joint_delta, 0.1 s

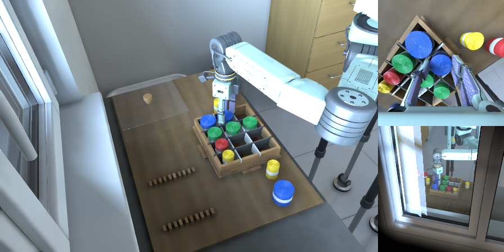R joints -42 100 85 123 79 89 -33, 604 -140 79, 0 0 -100, -74 -67 0, 48. Torso joints 619. Base. Camera 950 540 781, -22 -68 -70, -93 37 -7

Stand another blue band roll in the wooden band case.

R500500500500500500500510 B500500500
